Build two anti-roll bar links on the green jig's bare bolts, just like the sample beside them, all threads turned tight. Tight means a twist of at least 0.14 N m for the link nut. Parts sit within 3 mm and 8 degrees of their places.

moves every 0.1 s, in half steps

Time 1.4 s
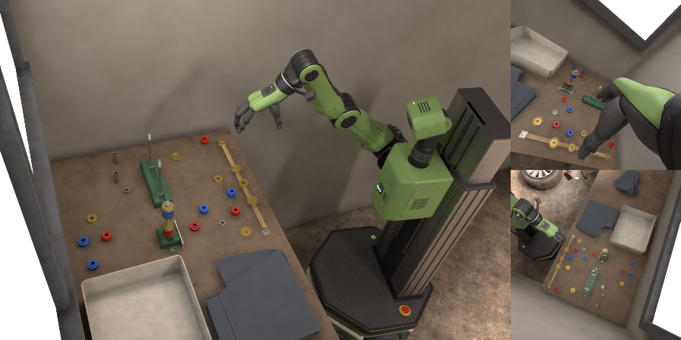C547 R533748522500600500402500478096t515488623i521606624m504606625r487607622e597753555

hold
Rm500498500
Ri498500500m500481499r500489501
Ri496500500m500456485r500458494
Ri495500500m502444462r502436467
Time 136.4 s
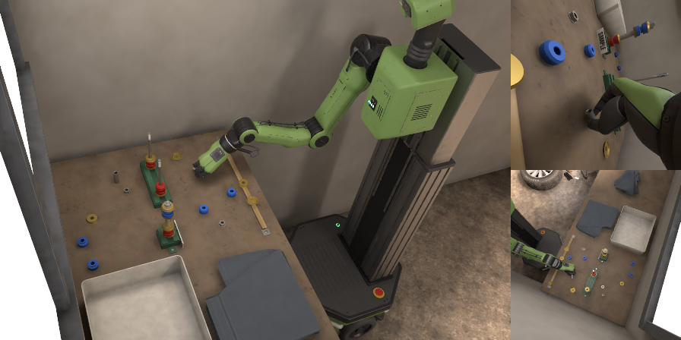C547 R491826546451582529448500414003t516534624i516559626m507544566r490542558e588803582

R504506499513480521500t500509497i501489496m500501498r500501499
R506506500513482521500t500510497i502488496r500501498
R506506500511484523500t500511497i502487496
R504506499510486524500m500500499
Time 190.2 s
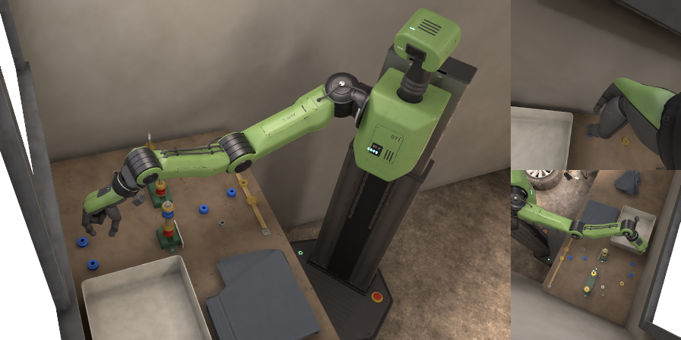C547 R438772441502598479400501497016t515525624i515568625m506544574r490540566e516749495

R487530566501528490500
R484536578500534489500
R483540585501538490500
R484540589501538490500
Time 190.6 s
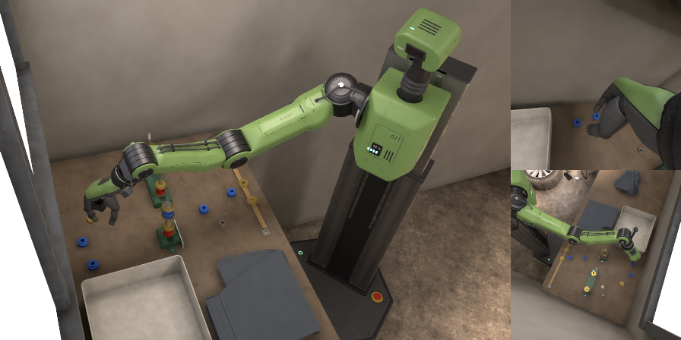C547 R434779457504598479403508522016t515525624i515568625m506544574r490540566e514753503

R486540590503540492500
R487540592503540494500
R487540592504540496500
R488540593503540497500
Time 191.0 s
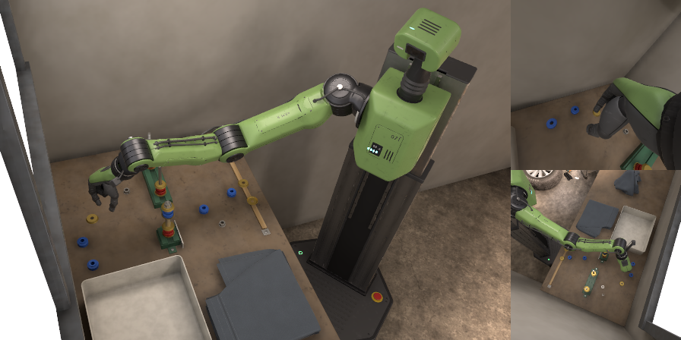C547 R431787475502598479413512548016t515525624i515568625m506544574r490540566e512757512

R490540592504540499500
R490540592504538499500
R491540593504540501500
R491540596506540503500
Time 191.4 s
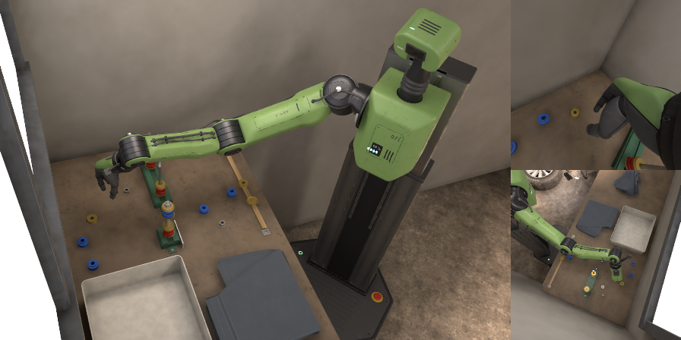C547 R428796494496598482431510571016t515525624i515568625m506544574r490540566e511759521

R494542596506540503500
R493542598504540504500
R494544599506538509500
R495546600506538509500
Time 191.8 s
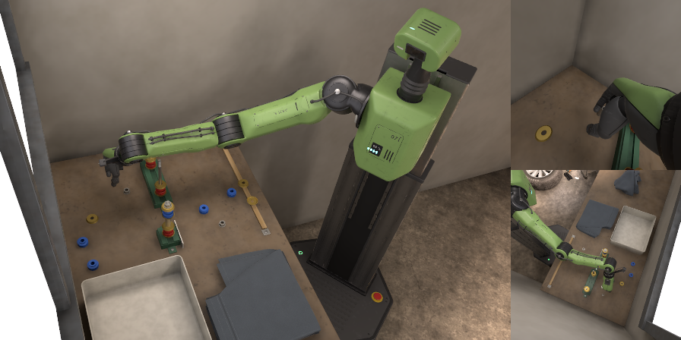C547 R426805515488598488453505588016t515525624i515568625m506544574r490540566e511762530

R498546592506534509500
R500542579506528509500
R503532557504520507500
R501522535501514504500
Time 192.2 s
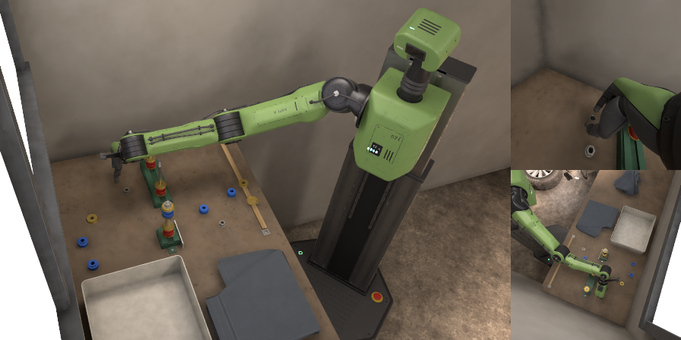C547 R425813530481598493470500595016t515525624i515569625m506544574r490540566e512763536

R503510517
hold
R501500501
R500500500
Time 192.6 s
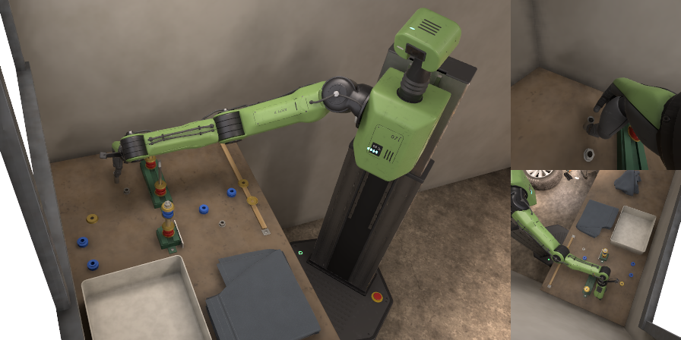C547 R425814531480598494472500596016t515525624i515569625m506544574r490540566e512763537

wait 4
R501498499
hold
R501498499
hold
hold
hold
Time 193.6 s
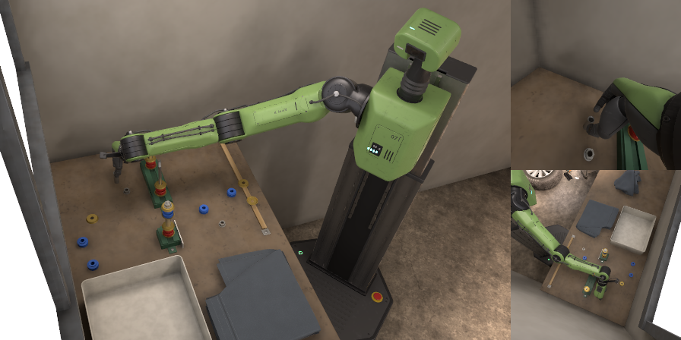C547 R426814531480598494471500596016t515525624i515569625m506544574r490540566e512763537

R501516501500498500500
R501532501500494500500
R501538501500494500500
R499528501500494500500
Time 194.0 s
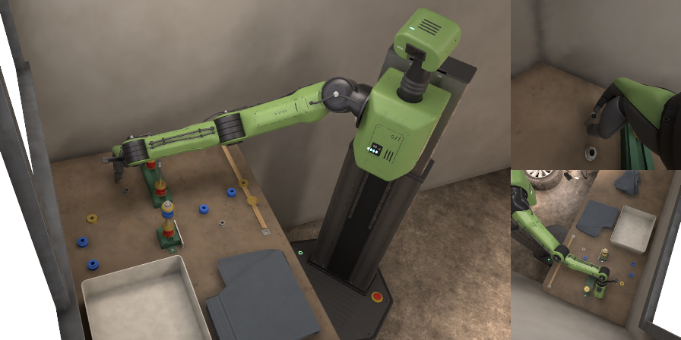C547 R426819531481598493468500595016t515525624i515569625m506544574r490540566e513765536

R501516501
R500506500
hold
hold
Rt501505500i500496500
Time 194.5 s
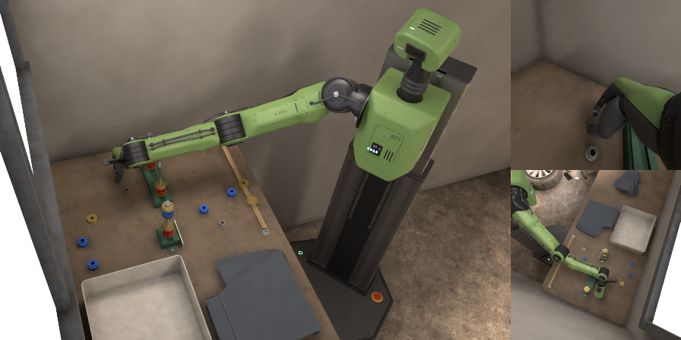C547 R426821531481598493467500594016t515525624i515568625m506544574r490540566e513765536

Rt501506500
Rt500506500i500495500
Rt500505500i500495500
Rt500504500i500495500
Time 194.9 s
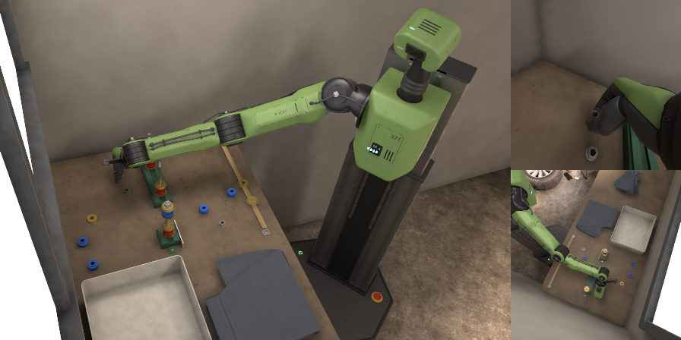C547 R426821531481598493467500594007t515532624i515563625m506544574r490540566e513765536

Rt500504500i500495500
Rt500505500i501495500
Rt500502499i500498499
Rt500506498i501494498m500500498r500500499
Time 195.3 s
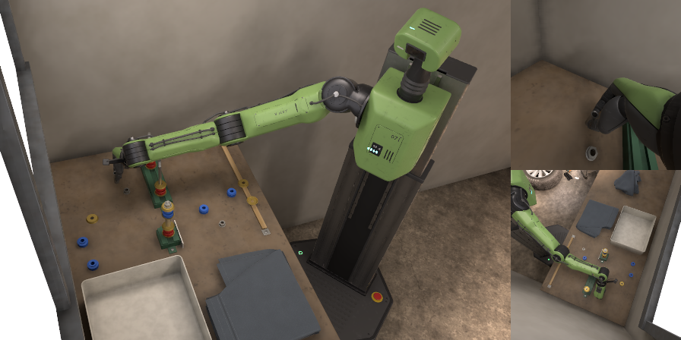C547 R426821531481598493467500594004t515533625i516561626m506544574r490540566e513765536

Rt501510496i502490496m500500497r500500497
hold
Rt501510497i502490497m500500497r500500497
Ri501490497m500500497r500500497
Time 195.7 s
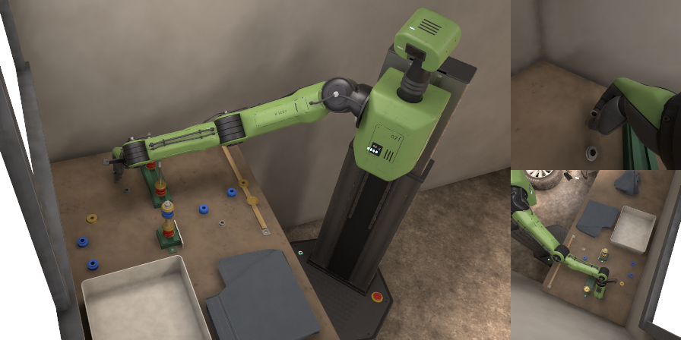C547 R426821531481598493467500594002t515534624i517560625m506544571r490540563e513765536

Rm500500497
Rt501506498i500494498m500500497r500500497
Rt500504499i500496499m500500497r500501497
R501494499m500500497r500501498
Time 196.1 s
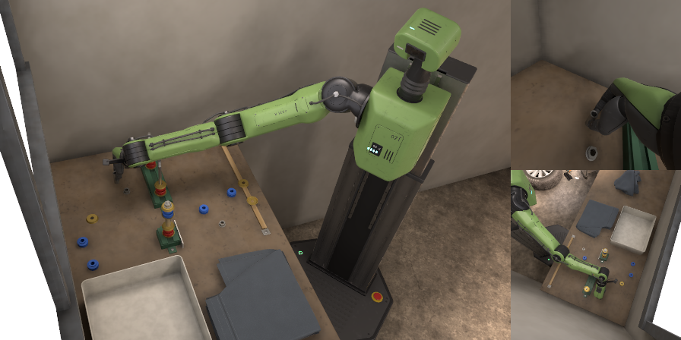C547 R426821531481598493467500594003t515534624i516560625m506544567r490541559e513765536

R501486493t501505499r500502499
R501474473499494499500
R502462451499486496500
R504450425499476496500
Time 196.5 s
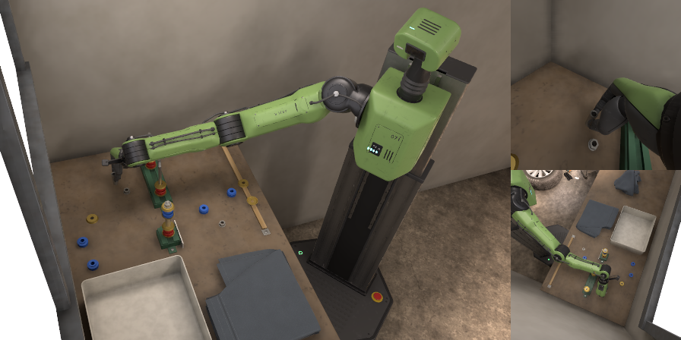C547 R426815524483598491461501592003t516534624i516560625m506544566r490542558e513765535

R504440411497468497500
R506438404499462499500
R509438404499460499500t500505499m500500501r500499501
R512440404499460501500
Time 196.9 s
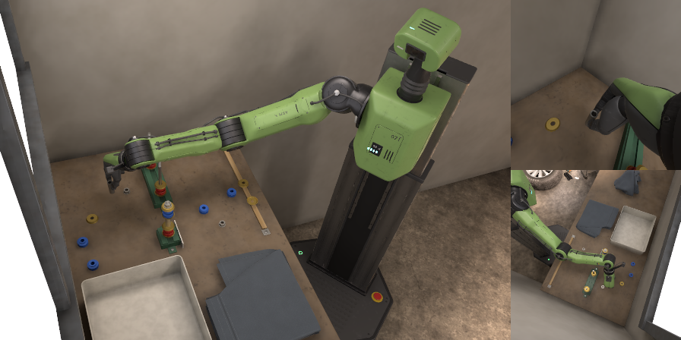C547 R428802505487598487438503578003t516534624i516560625m507544566r490542559e513765531

R512440407499460501500t500507498i501493498
R516442408499460501500t500505499i501495499
R516442408499460501500
R517442407499460501500
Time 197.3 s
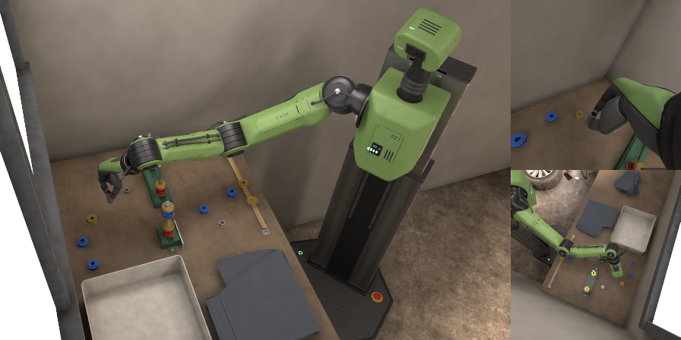C547 R432790486490598483418502558003t515534624i516560626m507544567r490541559e514765525

R519440405499460501500
R523438404499460501500
R524438405499460501500
R526438404499460501500
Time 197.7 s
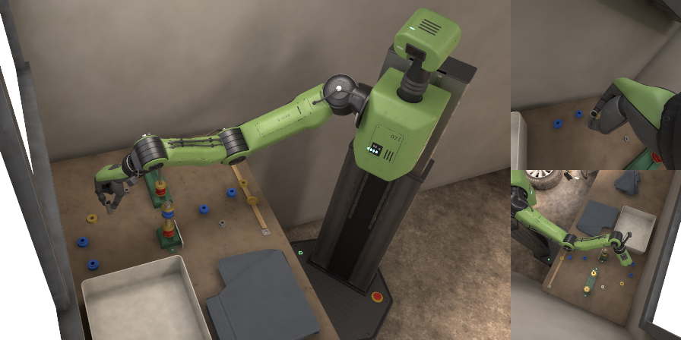C547 R437778467495598480405502532003t515534625i516560626m507544567r490541559e514762514

R527438405499462501500
R526442412499464501500
R524448425500468503500
R514468455500480503500
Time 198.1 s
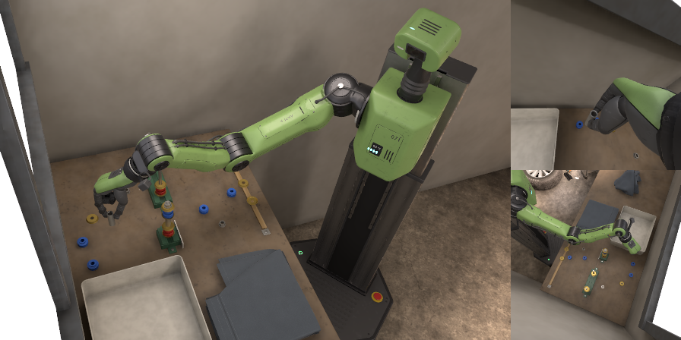C547 R442766450498598479400500508003t515534625i516560626m507544567r490541559e515756503

R504488482
R500500497
hold
B500500499
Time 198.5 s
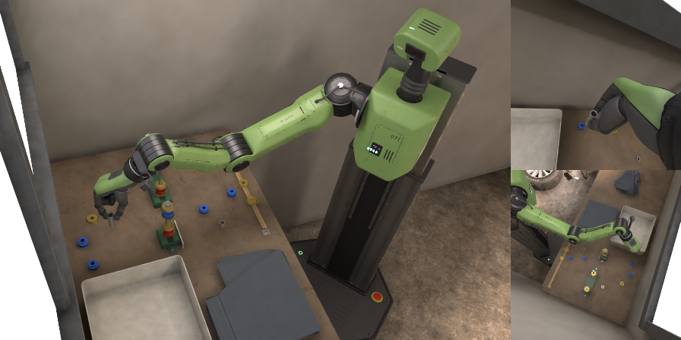C547 R442766449498598479400500507003t515534625i516560626m507544567r490541559e516755502

B500500489
B500500475
R499500504 B500500464
B500500469
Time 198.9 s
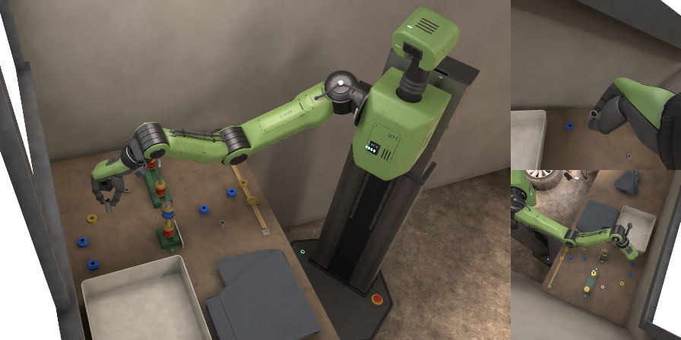C547 R437766463497598479401500514003t515534625i516560626m507544567r490541559e514755509

B499500484
R503498494 B492500496
B479500498
B463500498
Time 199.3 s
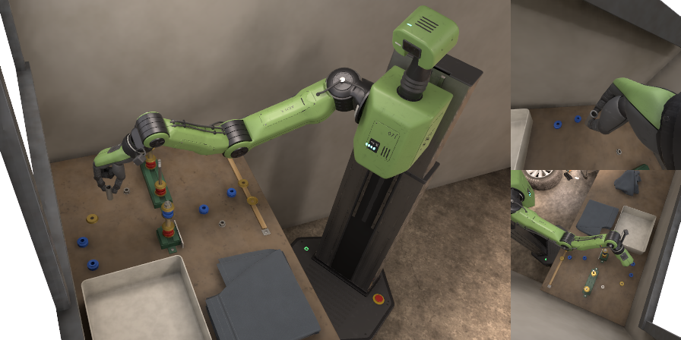C547 R437767474496598480402500518003t515534625i516560626m507544567r490541559e516755517

B450499500
B442499499
Rt501504498 B439499496
B440499494
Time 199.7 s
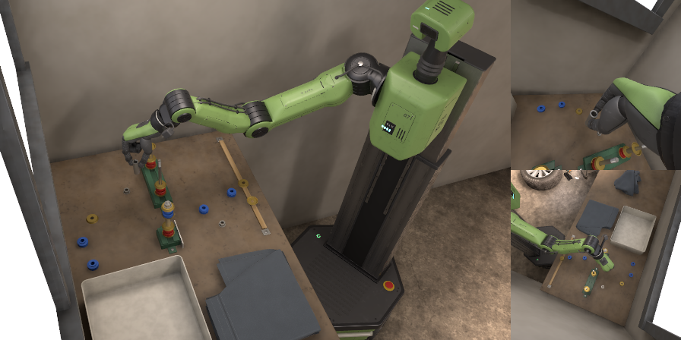C547 R452766498496598480402500520003t515534624i516560626m507544567r490541559e530755538

R499502499 B444499494
B453499495
B465498496
B480498498
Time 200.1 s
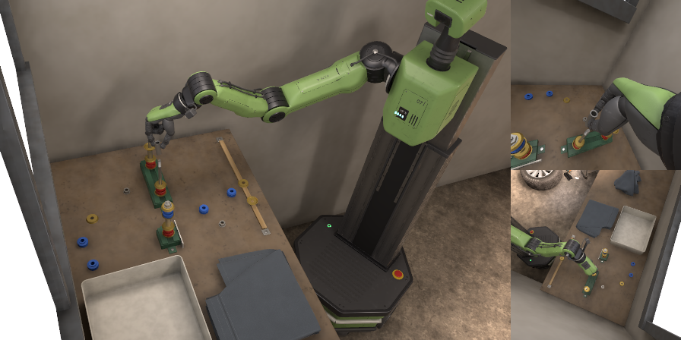C547 R463765516495598479402500522003t516534624i516560626m507544567r490541559e542755555

hold
hold
hold
hold
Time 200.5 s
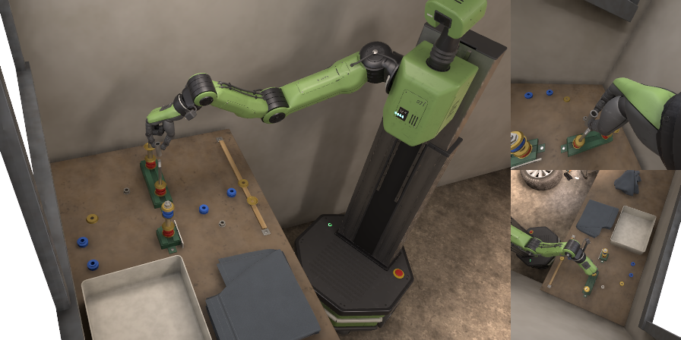C547 R462766515496598480402500522003t516534624i516560626m507544567r490541559e543755556

hold
hold
hold
hold
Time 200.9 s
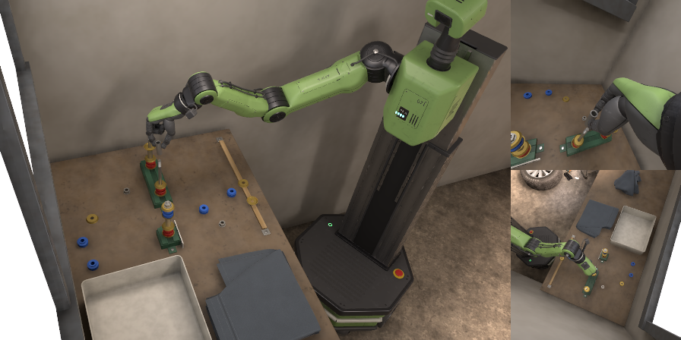C547 R463766516495598480402500522003t516534624i516560626m507544567r490541559e543755557

hold
hold
R501518507500504500500 B500500500
R501536510500506500500
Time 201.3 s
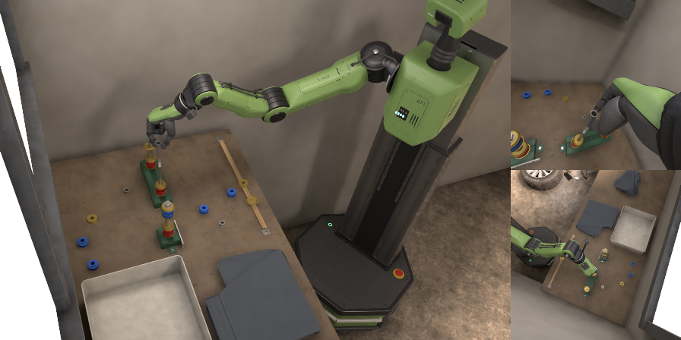C547 R463769517495598480403500524003t516534624i516560626m507544567r490541559e543756557

R500540511500506500500
R500528508500504500500
R500514506
R501504501
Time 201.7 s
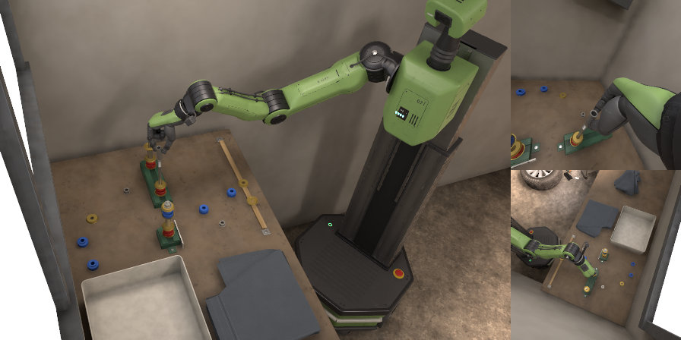C547 R463774518495598480403500526003t516534624i516560626m507544567r490541559e544759559

hold
hold
R501500501500500503500
R503502500499500504500
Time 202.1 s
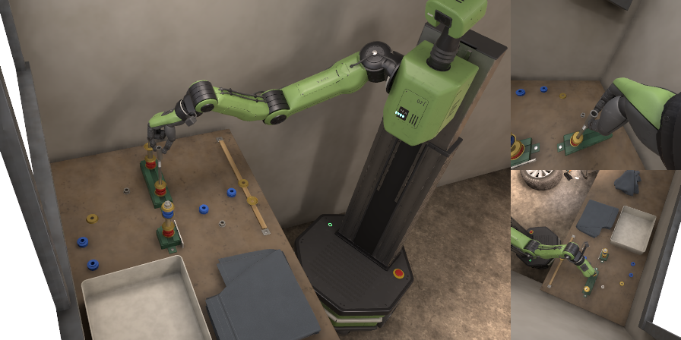C547 R463774518493598480403499526003t516534624i516560626m507544567r490541559e545760560

R503502500499500507500
R500502500499500507500
R500504500499500507500
hold
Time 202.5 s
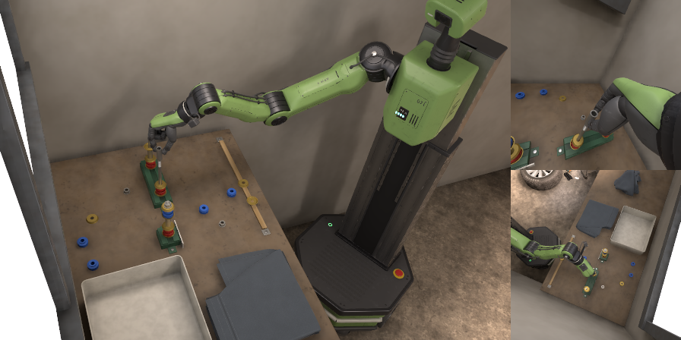C547 R463775518489597479404495526003t516534624i516560626m507544567r490541559e546763562

R503504500499500504500
R503506500499500504500
R503514500
R500522500
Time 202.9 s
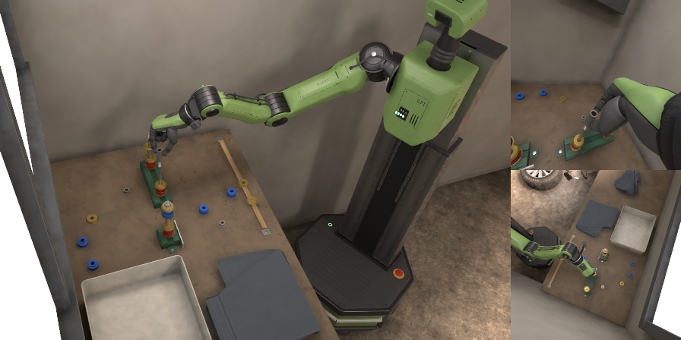C547 R463776518487597478404493526003t516534624i516560626m507544567r490541559e546765563

R500546500
R500568500
R500588500500498500500
R500596500499496501500
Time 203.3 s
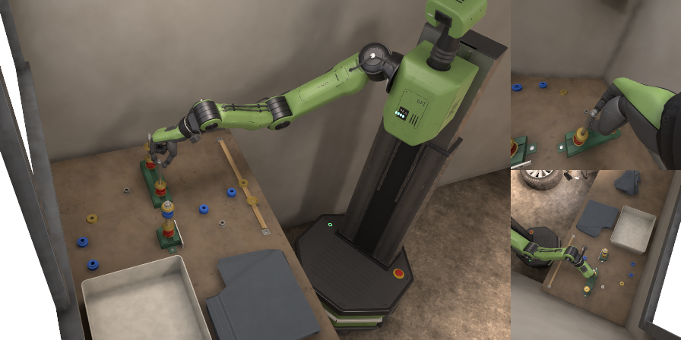C547 R463791518487597478403493525003t516534624i516560626m507544567r490541559e549770565

R501584499499496501500
R501560499500496500500
R501530499
hold
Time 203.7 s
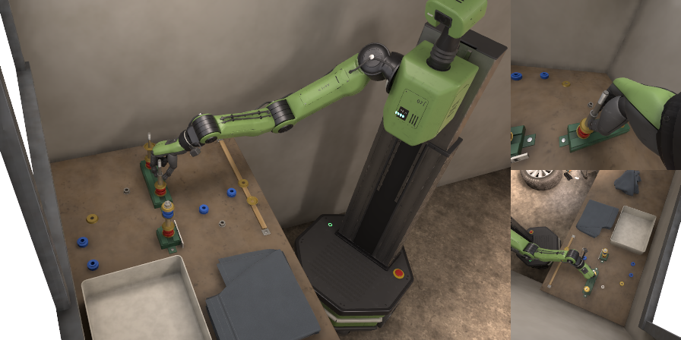C547 R463802518487597478403493523003t516534624i516560626m507544567r490541559e552774566

R500500500
hold
Rt500503500i500496499
Rt500501500i500499500
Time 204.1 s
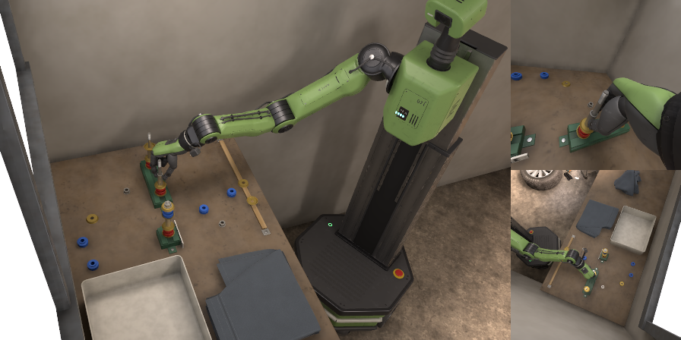C547 R463802518487597478403493523003t516534624i516560626m507544567r490541559e552774566

R503498500t500499500i500501500
Rt500498500i500502500
R503494503500502500500t500497500i500503500
R504478513501506496500t500495500i500504500
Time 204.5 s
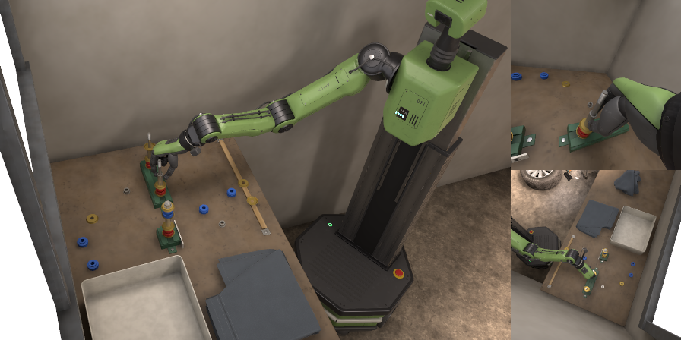C547 R463801519487597478403493524007t515531624i516563626m507544567r490541559e552774567

R508456525503512494500t500487500i500513499m500500502r500499503
R510430538503518494500t500486500i500514499r500499505
R510414544501520493500m500500502r500499505
R510406547501522493500i499505500m500500505r500500504
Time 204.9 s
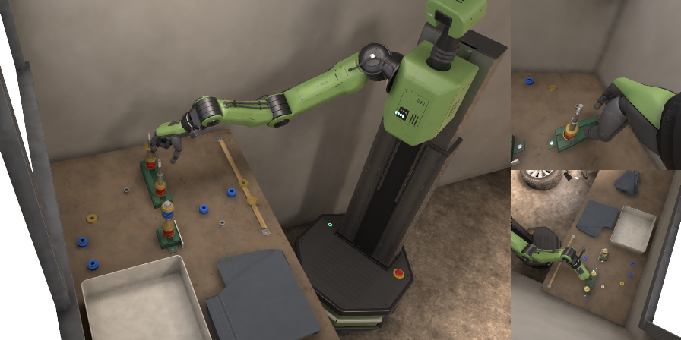C547 R465787527489598481407497536028t515518624i516577625m507544569r490540564e549771569

R511408545501522493500m500500505
R511414542500520494500
R508424537499516496500m500500502
R506456523500510497500
